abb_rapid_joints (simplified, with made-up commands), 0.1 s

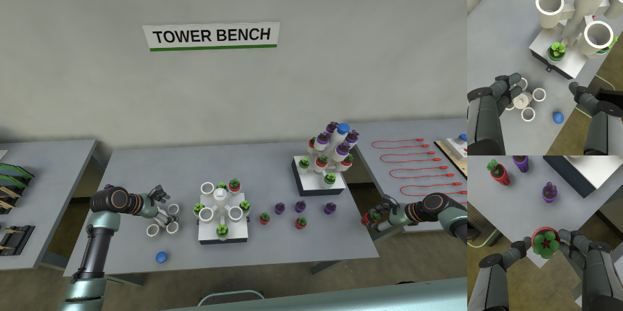R joints -13 54 67 83 -57 14, 365 -570 865, 25 24 -94, 70 -71 0, 39, tips 0 -28 145, 12 28 146, -12 28 147. L joints -5 13 103 38 -82 33, 449 194 930, 25 -42 -87, -87 -50 -1, 76, tips 0 47 145, 12 -45 147, -12 -46 147. Torso joints 879. Base. Head -5 52. Camera 124 -18 1634, 61 -5 -79, -9 -100 -1
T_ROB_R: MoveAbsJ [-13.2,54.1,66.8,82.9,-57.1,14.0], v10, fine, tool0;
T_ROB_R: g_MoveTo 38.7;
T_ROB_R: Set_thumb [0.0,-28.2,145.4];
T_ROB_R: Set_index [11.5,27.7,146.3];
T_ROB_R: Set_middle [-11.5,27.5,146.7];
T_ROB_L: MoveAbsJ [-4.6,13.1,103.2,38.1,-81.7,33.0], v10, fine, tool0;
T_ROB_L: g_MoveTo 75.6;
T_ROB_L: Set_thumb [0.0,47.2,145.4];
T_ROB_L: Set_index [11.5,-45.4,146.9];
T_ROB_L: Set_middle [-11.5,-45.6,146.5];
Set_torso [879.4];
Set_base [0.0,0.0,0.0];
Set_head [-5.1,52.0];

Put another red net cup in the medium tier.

T_ROB_R: MoveAbsJ [-13.9,54.4,68.1,82.5,-56.7,15.2], v400, fine, tool0;
T_ROB_R: g_MoveTo 23.7;
T_ROB_R: Set_thumb [0.0,-19.2,142.7];
T_ROB_R: Set_index [11.5,21.7,145.0];
T_ROB_R: Set_middle [-11.5,21.0,145.5];
T_ROB_L: MoveAbsJ [-4.5,13.9,102.8,39.1,-81.3,32.9], v300, fine, tool0;
T_ROB_L: g_MoveTo 75.7;
T_ROB_L: Set_thumb [0.0,47.5,145.4];
T_ROB_L: Set_index [11.5,-45.8,146.9];
T_ROB_L: Set_middle [-11.5,-45.5,146.4];
Set_base [7.3,29.4,4.4];
